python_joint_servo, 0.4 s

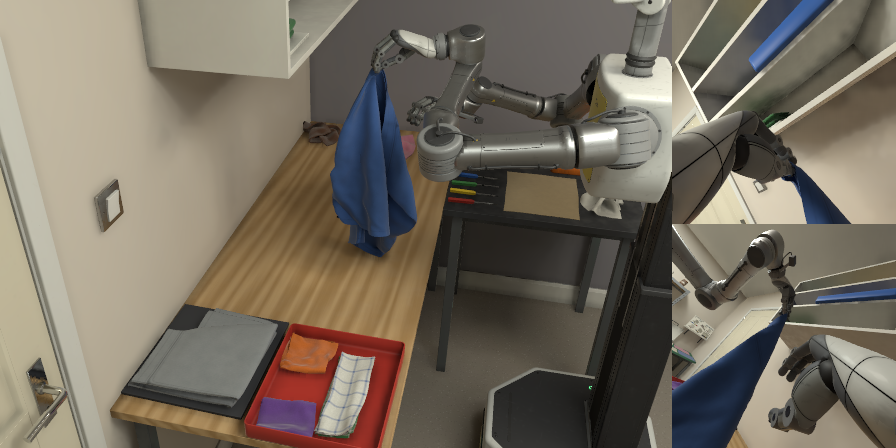R joints 5 52 -3 121 120 -29 -56, 577 -231 361, 50 69 -52, 31 42 85, 49, tips 13 18 134, 25 83 135, 6 83 135, -12 83 131. L joints 78 25 -56 114 -2 -114 77, 670 7 626, 70 12 -70, -68 -19 -71, 0, tips 18 -46 135, 27 -56 136, 8 -53 134, -11 -51 132. Torso joints 858. Base. Camera 377 1663 1195, 20 -83 -53, -97 -24 0
right.servo_j([0.085, 0.904, -0.052, 2.110, 2.089, -0.500, -0.985])
right.gripper.move(0.049)
right.move_thumb(0.013, 0.018, 0.134)
right.move_index(0.025, 0.083, 0.135)
right.move_middle(0.006, 0.083, 0.135)
right.move_ring(-0.012, 0.083, 0.131)
left.servo_j([1.366, 0.433, -0.974, 1.982, -0.037, -1.997, 1.341])
left.gripper.move(0.000)
left.move_thumb(0.018, -0.046, 0.135)
left.move_index(0.027, -0.056, 0.136)
left.move_middle(0.008, -0.053, 0.134)
left.move_ring(-0.011, -0.051, 0.132)
torso.move(0.858)
base.move(0.000, 0.000, 0.000)

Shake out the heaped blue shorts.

right.servo_j([0.067, 0.942, -0.111, 2.164, 2.017, -0.379, -0.936])
left.servo_j([1.250, 0.144, -0.723, 1.777, -0.412, -2.023, 1.009])
left.move_thumb(0.024, -0.092, 0.108)
left.move_index(0.018, -0.029, 0.122)
left.move_middle(0.006, -0.041, 0.128)
left.move_ring(-0.011, -0.051, 0.131)
torso.move(0.859)
